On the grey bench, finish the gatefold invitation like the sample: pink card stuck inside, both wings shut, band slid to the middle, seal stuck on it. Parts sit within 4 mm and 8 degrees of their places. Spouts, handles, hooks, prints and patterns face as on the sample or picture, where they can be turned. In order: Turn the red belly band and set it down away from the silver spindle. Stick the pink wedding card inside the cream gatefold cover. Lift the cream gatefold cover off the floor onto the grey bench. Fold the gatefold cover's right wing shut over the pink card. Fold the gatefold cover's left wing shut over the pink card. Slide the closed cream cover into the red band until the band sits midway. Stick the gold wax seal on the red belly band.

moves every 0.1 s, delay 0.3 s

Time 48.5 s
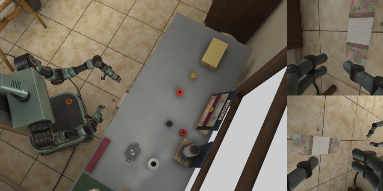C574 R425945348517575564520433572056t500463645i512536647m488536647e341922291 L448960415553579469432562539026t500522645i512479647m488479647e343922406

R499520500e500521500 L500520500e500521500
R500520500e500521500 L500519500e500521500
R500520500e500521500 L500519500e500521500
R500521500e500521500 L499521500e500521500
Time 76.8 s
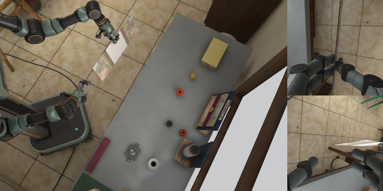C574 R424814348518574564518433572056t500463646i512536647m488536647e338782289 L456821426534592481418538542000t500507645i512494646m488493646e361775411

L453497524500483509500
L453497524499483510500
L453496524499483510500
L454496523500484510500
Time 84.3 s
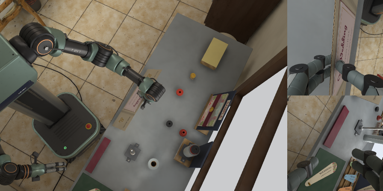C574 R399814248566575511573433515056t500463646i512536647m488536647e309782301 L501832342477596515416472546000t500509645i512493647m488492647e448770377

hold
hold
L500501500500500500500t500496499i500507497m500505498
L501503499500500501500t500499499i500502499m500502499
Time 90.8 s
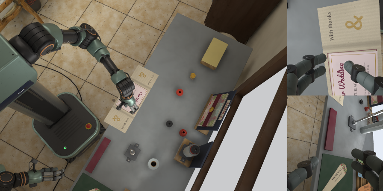C574 R397816244573565521568432471055t500463646i512535647m488535647e297783286 L478838327505596474425521562029t500523645i512478646m488477646e428770402

R494507489526517496500 L468495457475514485500t500497499i500503499m500503499
R495506491524515497500 L472495462478512486500t500500501i500501501m500502501
R495506492521513497500 L475496467480511488500t500498500i500501500m500502500
R496505493519512497500 L477497469481510489500t500495498i500503499m500503499
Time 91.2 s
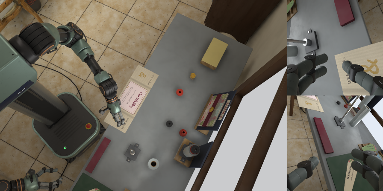C574 R395819238583550525551450430055t500463646i512535647m488535647e287781276 L464835307516576437448560560025t500521645i512480646m488478646e409773405

R496505494518512497500 L479497470482510489500t500501500i500500501m500501500
R497504493518512498500 L479496470483510489500t500502501i500499501
R497504493519512498500 L478496470483510489500
R496505493520513497500 L478496468482510489500
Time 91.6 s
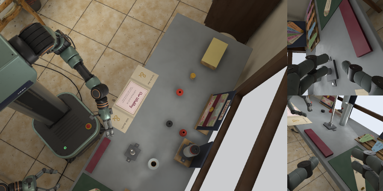C574 R394822234590538521533474409055t500463646i512535647m488535647e284779273 L453833292516551416469584545018t500517644i512482646m488481646e394778398

R496506492521514497500 L478496467481511488500
R496506491524515497500 L481495471483509489500
R495506491526516496500 L487496480488506492500
R495507491528518496500 L492497489493504495500
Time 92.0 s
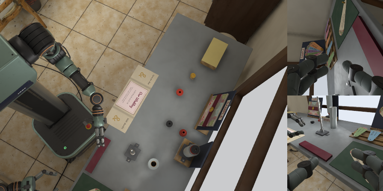C574 R392824231595529514514503401055t500463646i512535647m488535647e283779274 L443832278509525404488596524022t500520646i512481647m488481647e388781386

R495507491527518497500 L497499497
R495506491527518497500
R495505491528518496500
R496505491526517496500
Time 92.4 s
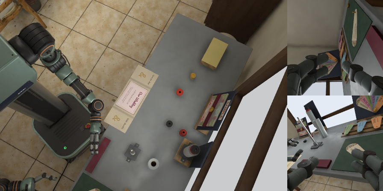C574 R390827226598521500491541409055t500463646i512535647m488535647e283779276 L438830269503509400500600509022t500520646i512481647m488481647e388784376

R496506491525516497500
R497505493520513497500
R498502495513509498500
R499501498507505499500
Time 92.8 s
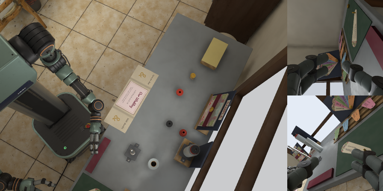C574 R388830221597519482474575439055t500463646i512535647m488535647e284779281 L438830270503509400500600509022t500520646i512481647m488481647e388784376

hold
hold
R500499500
hold
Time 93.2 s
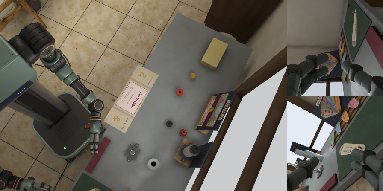C574 R387831219595520475470585457055t500463646i512535647m488535647e284779283 L438830270503509400500600509022t500520646i512481647m488481647e388784376

hold
L500500501
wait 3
B498503502
B494510505
B489520510
B484530515
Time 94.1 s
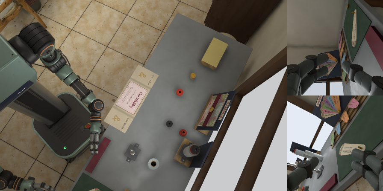C574 R387831219595520475470585456055t500463646i512535647m488535647e284779283 L438831270503509400500600509022t500520646i512481647m488481647e388784376

B479538519
B475545523
B471550526
B469553529
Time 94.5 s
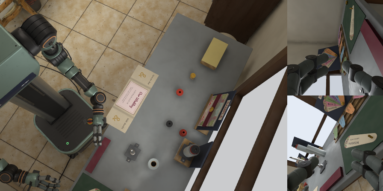C574 R394831231595520478472585455055t500463646i512535647m488535647e288779290 L443831283506509401500600509022t500520646i512481647m488481647e389784386

B467556530
B467557530
B467557530
B469553528
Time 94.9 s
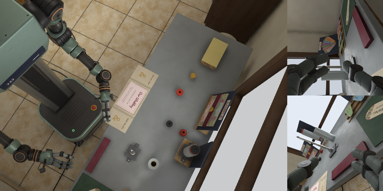C574 R409831260597520486475585453055t500463646i512535647m488535647e297779309 L453831317514509401499600509022t500520646i512481647m488481647e391784413

B471551527
B474546524
B477540521
B482531516
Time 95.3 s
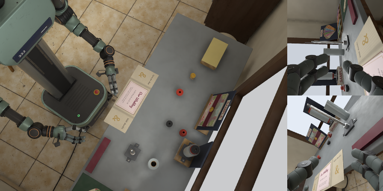C574 R422831294598520495480585451055t500463646i512535647m488535647e306779333 L461831355523509403498600509022t500520646i512481647m488481647e390784444

B487523512
B493514508
hold
hold
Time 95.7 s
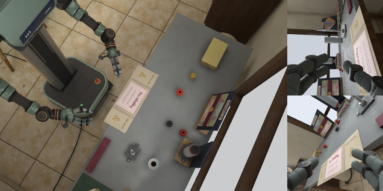C574 R428831317598520500483585449055t500463646i512535647m488535647e312779350 L464830380529509405497600508022t500520646i512481647m488481647e388784467

hold
hold
hold
hold
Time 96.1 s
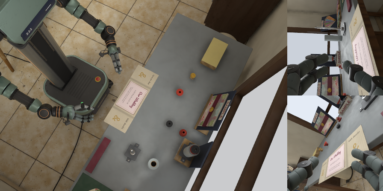C574 R429831320598520501483585450055t500463646i512535647m488535647e313779353 L464830383530509405497600509022t500520646i512481647m488481647e387784471

hold
hold
hold
R500500500 L500500500
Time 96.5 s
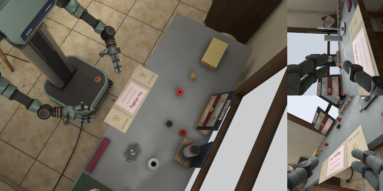C574 R429831320598520502483585450055t500463646i512535647m488535647e313779353 L464830383530509405497600509022t500520646i512481647m488481647e387784471

R500505501e500506500 L500505501e500506500
R499513501e500514500 L500513501e500514500
R499520500e500520500 L499520501e500520500
R500524500e502522500 L499524500e501522499
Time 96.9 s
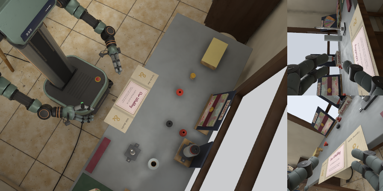C574 R429832320598520502483585450055t500463646i512535647m488535647e313779353 L464831382530509405497600509022t500520646i512481647m488481647e387784471

R500524500e503522500 L500525500e502522498
R500521501e501521500 L500521500e501521499
R500516501e498519500 L500516500e498520501
R499509501e496515500 L500509501e497516502
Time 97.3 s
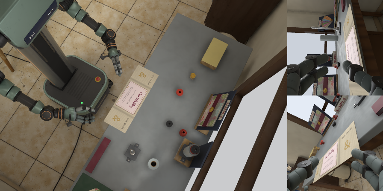C574 R429841320598520501483585450055t500463646i512535647m488535647e313787353 L464841383530509405497600509022t500520646i512481647m488481647e388792471

hold
hold
hold
hold
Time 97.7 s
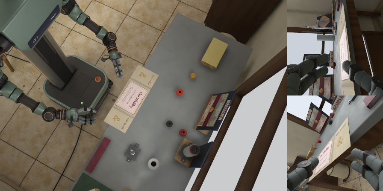C574 R429847320598520502483585450055t500463646i512535647m488535647e313795353 L465847383530509405497600509022t500520646i512481647m488481647e388800471

R501500500 L500500500
R503504500 L502504498
R505510501 L506510494
R509516501 L512517490
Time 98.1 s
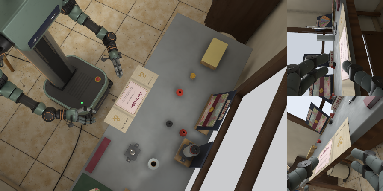C574 R429847320598520502483585450055t500463646i512535647m488535647e313795353 L465847383530509405497600509022t500520646i512481647m488481647e387800471

R511519501 L516521486
R510517501500499501500 L517519484
R507513501 L516514483500500500500
R503506501 L514507485
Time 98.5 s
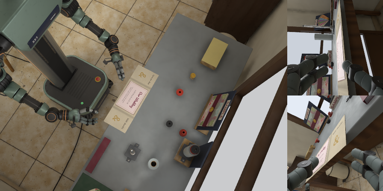C574 R432853320598520501483585450055t500463646i512535647m488535647e317797354 L468852379530509405497600509022t500520646i512481647m488481647e392802468

L511501487
L508499491
L505499494
L502500497
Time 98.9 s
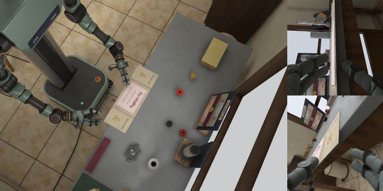C574 R435857320598521502483585450055t500463646i512535647m488535647e323799353 L475858372530509405497600508022t500520646i512481647m488481647e403803459

hold
hold
hold
hold
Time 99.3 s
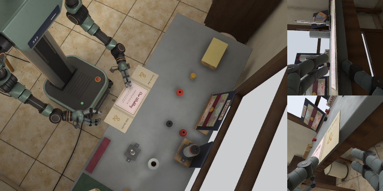C574 R435857320598521502483585450055t500463646i512535647m488535647e323799353 L477858370530509405497600509022t500520646i512481647m488481647e406803456

Lt500495500i500505500m500504500
Lt500494500i500506500m500505500
Lt500494500i500506500m500505500
Lt500494500i500506500m500505500
Lt500494500i500506500m500505500
Lt500494500i500506500m500505500
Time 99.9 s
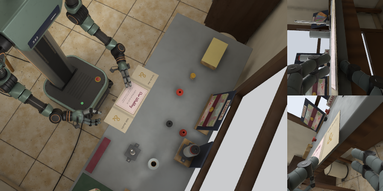C574 R435857320598521502483585450055t500463646i512535647m488535647e323799353 L477858370530509405497600509014t500516646i512485647m488485647e406803456

Lt500494500i500506500m500505500
Lt500499499i500505499m500505500
Lt500498499i500503499m500503500
Lt500491496i500507497m500504498
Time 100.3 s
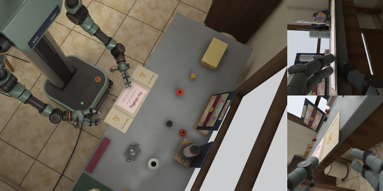C574 R435857320598521502483585450055t500463646i512535647m488535647e323799353 L477858370530509405497600509002t500509646i512491648m488490647e406803456

Lt500483492i500512494m500509495
Lt500477487i500518491m500515492
R501499500
R506499499 Lt500479488
R512499498
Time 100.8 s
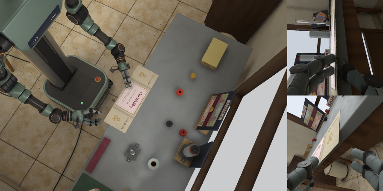C574 R435857320598521502483585450055t500463646i512535647m488535647e323799353 L477858370530509405497600509000t500508646i512493647m488492647e406803456

R518499497 L499499501
R522500496 L497499502
R520499496 L496499503
R514499498 L495499503
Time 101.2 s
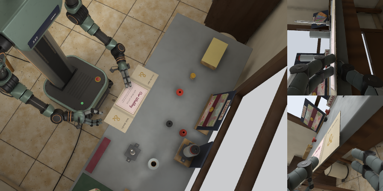C574 R438857319598521502483585450055t500463646i512535647m488535647e325800353 L477858370530509405497600508000t500507645i512493647m488493646e406803456

R506499499
hold
hold
hold
